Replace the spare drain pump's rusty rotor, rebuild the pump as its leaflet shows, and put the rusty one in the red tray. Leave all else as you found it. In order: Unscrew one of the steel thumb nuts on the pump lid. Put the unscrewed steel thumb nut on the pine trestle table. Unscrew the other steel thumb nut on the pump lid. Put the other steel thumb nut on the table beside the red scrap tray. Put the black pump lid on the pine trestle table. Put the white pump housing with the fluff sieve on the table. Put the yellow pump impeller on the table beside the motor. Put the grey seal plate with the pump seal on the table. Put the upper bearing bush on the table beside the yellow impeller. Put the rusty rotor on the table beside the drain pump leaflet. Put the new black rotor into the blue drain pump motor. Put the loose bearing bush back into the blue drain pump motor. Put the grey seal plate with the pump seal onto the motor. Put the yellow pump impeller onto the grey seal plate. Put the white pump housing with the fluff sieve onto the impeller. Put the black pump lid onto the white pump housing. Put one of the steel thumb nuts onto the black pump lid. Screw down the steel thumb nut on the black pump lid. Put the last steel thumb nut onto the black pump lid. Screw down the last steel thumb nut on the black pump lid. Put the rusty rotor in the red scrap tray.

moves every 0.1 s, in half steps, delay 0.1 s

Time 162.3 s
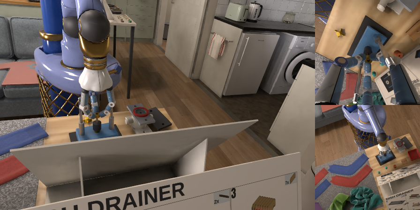C531 R467593387500600500546500411012t500488646i513507646m487508646e437481445

hold
R500512500
R500526500
R500530500
R500526500
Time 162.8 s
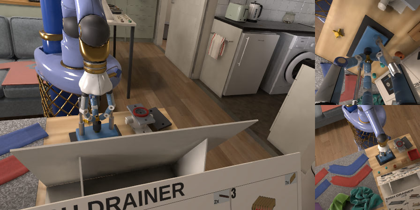C531 R467596387500600500546500411012t500488646i513507646m487508646e437482443

R500514500
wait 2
Rt500504498i495498498m505497497
Rt500499500i499500500m501500500
Ri501500500m499500500
Rt500498500i502501500m499501500
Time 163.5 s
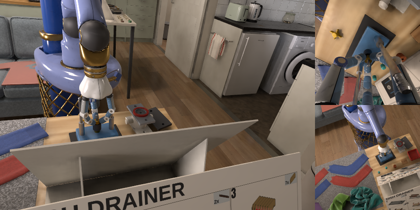C531 R467598387501600500546500411013t500487646i513507646m487508646e438483442

Rt500498500i502501500m498501500
Rt500497500i503502501m498502500
Rt500497500i504503501m497502500
Ri505503501m499501500
R500500500i505503501
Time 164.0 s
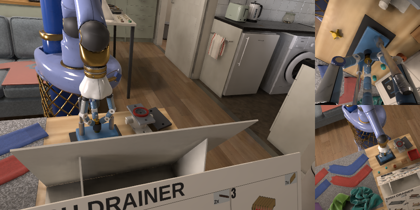C531 R467599387501600500546500411020t500483646i516508646m483510646e438483442

Rt500497500i501501500
R500498500i499500500m499500500
R500496500
R500486500
R500470500i500500501
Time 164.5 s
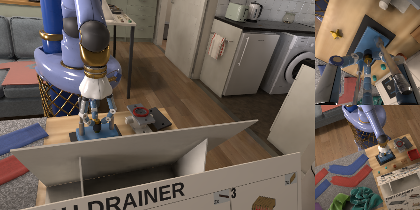C531 R467598387500600500546500411024t500480646i518510646m483510646e438483442

R500442500
R500410500
R500388502
R505384505
R522406521t500494501i505503500m495503501
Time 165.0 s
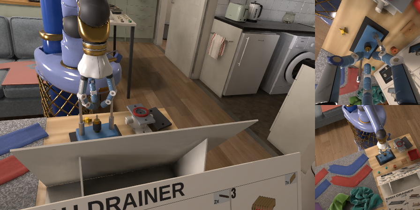C531 R467577387501600500546499411025t500480646i518510647m482510646e434476453

R546438546502498501500t500488501i510506500m490506501
R568478566t500484500i514509499m486508500
R579514578t500482500i516510500m484509500
R579544580502498500500t500483500i516509500m484509500
R574564577
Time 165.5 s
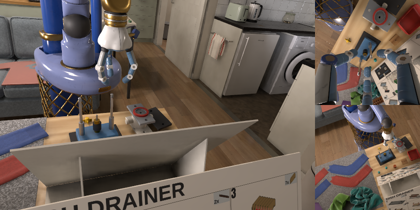C531 R480568400500600500547500412055t500464647i530518646m470517647e436474461

R566578566
R555588555
R538582538
R519562520
R506536507
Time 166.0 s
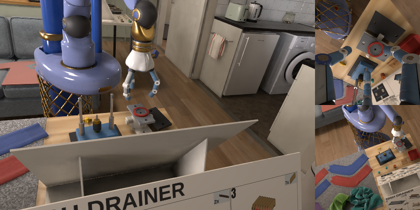C531 R496590417499600501547501412079t500452647i541524647m459523647e446478456

R500516502500498498500
hold
hold
hold
R500510498
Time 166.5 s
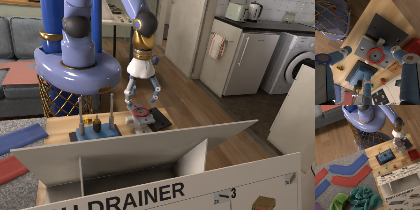C531 R496593417500600501548501412079t500452647i541524647m459524647e447478455

R500524498
R500538500
R500546500
R500538500
R500526498
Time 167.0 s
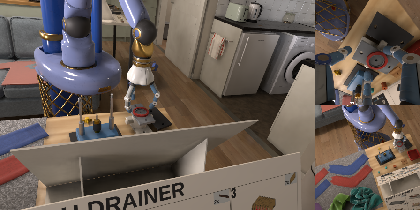C531 R496600417500600501548501412079t500452647i541524647m459524647e450481452

R500512500
hold
hold
Rt500503500i497499500m503499500
Rt500505500i495498500m505498500
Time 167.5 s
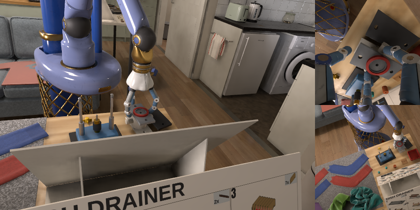C531 R496604417500600501548501412079t500453647i541524647m459523647e451482450

hold
Rt500506500i496497500m504497500
Rt500506500i496497500m504497500
Rt500506500i496497500m505497500
Rt500506500i499500500m501499500
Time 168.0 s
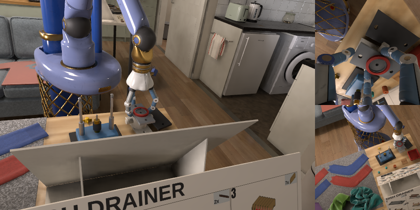C531 R496604417500600501548501412065t500460647i536520647m464520647e451482450

Rt500505499i495497499m505497499
Rt500508497i489494497m511494497
Rt500510496i483491495m517491495
hold
Ri485492496m515493496
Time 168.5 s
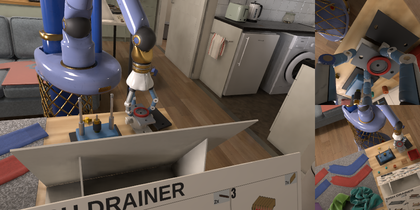C531 R496604417500600501548501412061t500464646i535520646m466519646e451482450

hold
hold
Ri485493496
R500490500
R500474500
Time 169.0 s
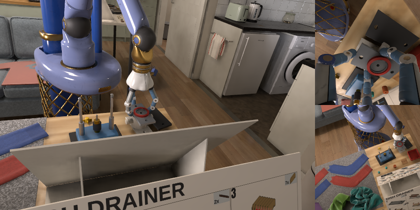C531 R496604417500600501548501412061t500464646i535519646m466519646e451482450

R498444499500504500500
R494412493500508500500t500508498m516494496
R488392486500522500500
R480386476500540500500
R468394462500562502500
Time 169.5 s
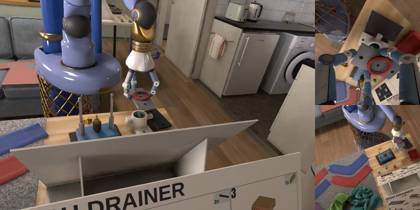C531 R494581414501600500533500406061t500464646i535519646m466520646e442475461

R456412447502588501500
R447440437502604500500i484494496
R445466433500610500500
R443490436500610502500
R445510435500608502500
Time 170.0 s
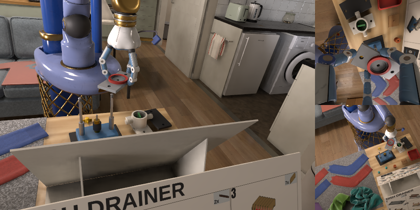C531 R482566400501600501454501411061t500464646i535520646m466520646e439474462

R454520445499590502500
R468524462498562500500e500508475
R483518480498536500500i483494496m517495496
R492508492
hold
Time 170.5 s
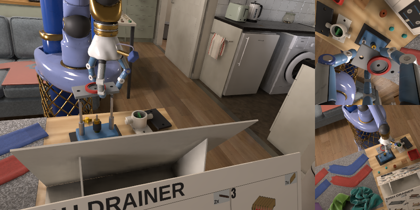C531 R473571389500600501411501454061t500465646i535520646m466520646e440476455

hold
Ri484495496
R500500502
R502506501
R502512501
R502518501500502500500
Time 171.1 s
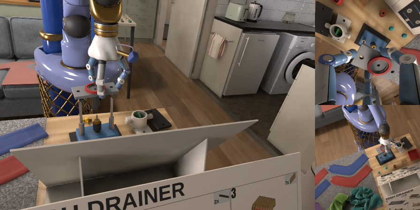C531 R474572390500600501411501454061t500465646i535520646m466520646e440476455

R502520501
R500518500
R500512500
hold
R500500500t500506499i483495496
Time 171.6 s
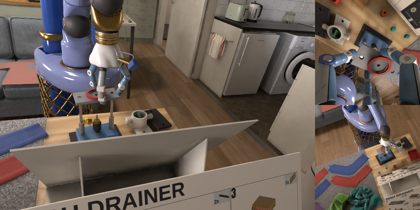C531 R474577390500600501411501455061t500465646i535520646m466520646e441477454

hold
hold
R500502500
R500506500
R500508500500498500500
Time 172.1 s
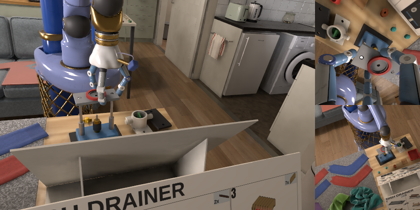C531 R474577390500600501411501455061t500465646i535520646m466520646e441477454

R498508500
R498508500498498500500
R500506500
R500504500500498502500
hold
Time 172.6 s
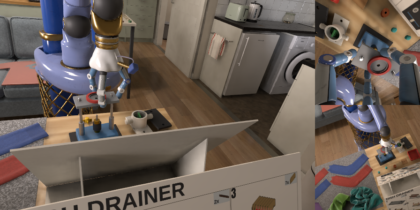C531 R474579390500600500412500453061t500465646i535520646m466520646e441477453

hold
hold
R500510500
R500524500
R500540500
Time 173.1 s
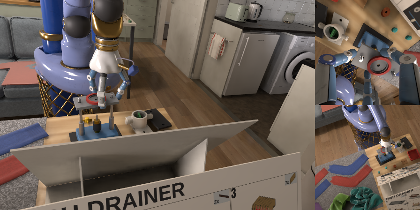C531 R474581390499600501412500453061t500465646i534520646m466520647e442478453

R500552500
R500556500500502498500
R500552500
R500538502
R500524502
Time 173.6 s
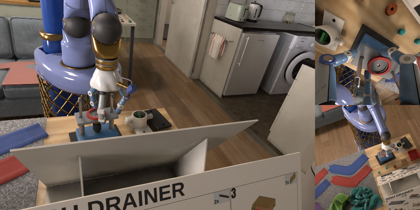C531 R474595390500600501411501454061t500465646i534520646m466520647e445482446

hold
R500502500t500505499i483496496m517496495
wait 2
Rt500504499i487496497m513496497
Rt500501500i496499500m505499500
Rt500499500i501500500m500500501
Rt500499500i501501500m499501500
Rt500498500i501501500m499501500
Rt500497500i501501500m498501500
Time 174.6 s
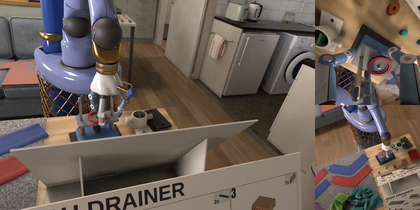C531 R474597390500600501411501454065t500463646i537521646m464521647e446482446

Rt500493500i504503500m496503500
Rm496503500
Rt500495500i503501500m497501500
Ri500499500m500499500
Rm501499500
R500496500
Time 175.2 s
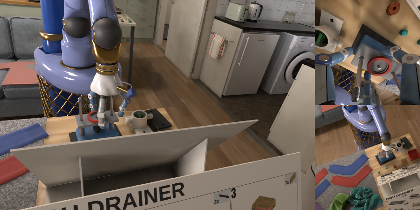C531 R474597390500600501411501454075t500456646i540523647m460523647e446482446

R500492500
R498480500
R498464500t500503500i498499500m502499500
R500434500t500508500i493496500m507496500
R500410500t500512500i490494500m510494500
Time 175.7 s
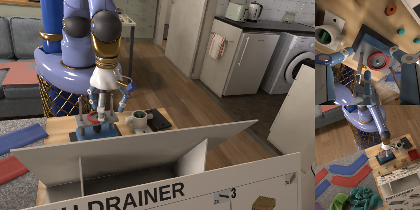C531 R474588390500600501411501454070t500458646i537521647m463522647e443480450

R500412500t500512500i490494500m511494500
R498430500t500512500i489494500m511494500
R488466509500498502500t500512500i489494500m511494500
R474500521500494502500t500501500i498499500m502499500
R458532537500488500500t500505499i493496498m507496498
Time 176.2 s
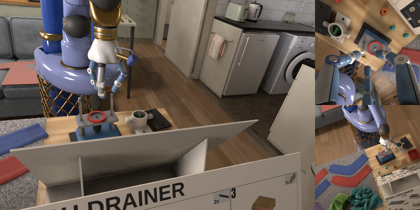C531 R471575392500600500412500452036t500475647i523513647m477513647e439475457

R442556549502484500500t500503500i497498500m504498500
R435572555502484500500t500504499i495497498m505497498
R435580555500484500500t500506498i492496497m508495497
R442582551500484500500t500499500i500500501m500499500
R451580543500488500500t500503499i497498499m504498499
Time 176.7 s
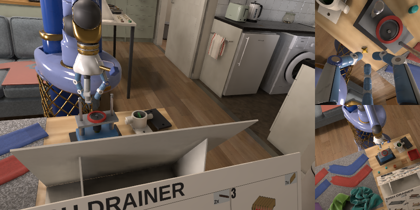C531 R457591404500600500419501441023t500480645i517510644m484509644e435474460

R468566528500492500500t500498502i503501502m497502502
R485542514t500501500i498499499m502499500
R495522505500498502500t500498501i502501501m497502501
R498506500m498501501
Ri502501501
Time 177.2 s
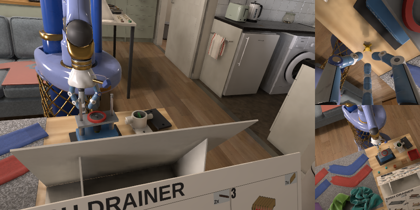C531 R451604409500600501423501436025t500479646i518510645m483510646e436476455

hold
R500500500
R502510500
R502524500
R502538500
R502546500
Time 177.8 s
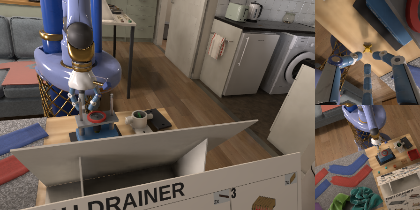C531 R451608409500600501423501436027t500478646i519511646m482511646e437478451

R502538500
R500526500
R498512500
hold
R500500500
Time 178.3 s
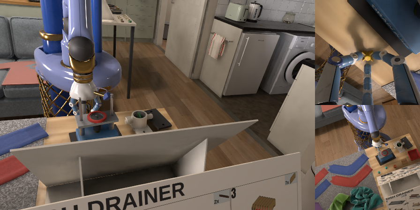C531 R451615409500600501423501436027t500478646i519511646m482511646e439481446

Rt500502500i498499500m502499500
Rt500504500i496498500m504498500
hold
Rt500504500i496498500m504497500
Rt500504500i496498500m504497500
Rt500504500i496498500m504497500
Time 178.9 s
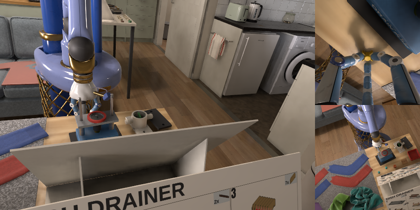C531 R451615409500600501423501436017t500483646i514508646m486508647e439481446

Rt500504500i496498500m505498500
Rt500499500i501500500m505498500
Rm505497500
Rm505497500
Rm505497500
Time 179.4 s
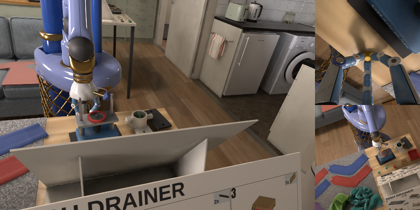C531 R451615409500600501423501436012t500483647i514509647m493504647e439481446

Rt500503499i496498498m503498498
Rt500506497i492495496m506497495
Rt500505499i494496498m503498497
Rt500503499i496497499m501499499
Rt500503499m501499499
